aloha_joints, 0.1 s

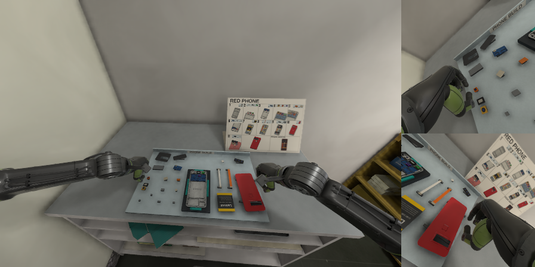R joints 34 56 -40 131 40 -82 48, 425 -214 71, 1 1 -100, 99 14 1, 5, tips 17 33 106, 18 61 108, 6 44 75, -10 40 66, -21 39 60. L joints 91 70 -112 122 42 -54 71, 452 284 39, 0 0 -100, -100 -1 0, 5, tips 17 -32 106, 18 -62 107, 6 -44 74, -10 -40 66, -22 -39 60. Torso joints 375. Base. Camera 108 7 557, 79 6 -61, 7 -100 0
[1.593, 1.221, -1.958, 2.128, 0.736, -0.946, 1.244, 0.06, 0.017, -0.032, 0.106, 0.018, -0.062, 0.107, 0.006, -0.044, 0.074, -0.010, -0.040, 0.066, -0.022, -0.039, 0.060, 0.599, 0.982, -0.700, 2.285, 0.701, -1.426, 0.839, 0.05, 0.017, 0.033, 0.106, 0.018, 0.061, 0.108, 0.006, 0.044, 0.075, -0.010, 0.040, 0.066, -0.021, 0.039, 0.060, 0.375, 0.000, 0.000, 0.000]

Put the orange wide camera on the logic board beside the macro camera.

[1.591, 1.221, -1.958, 2.127, 0.732, -0.945, 1.246, 0.06, 0.017, -0.032, 0.107, 0.018, -0.062, 0.107, 0.006, -0.043, 0.074, -0.010, -0.040, 0.066, -0.021, -0.039, 0.060, 0.598, 0.982, -0.700, 2.285, 0.700, -1.426, 0.840, 0.05, 0.018, 0.033, 0.106, 0.018, 0.062, 0.108, 0.006, 0.044, 0.074, -0.010, 0.040, 0.066, -0.022, 0.039, 0.059, 0.375, 0.000, 0.000, 0.000]
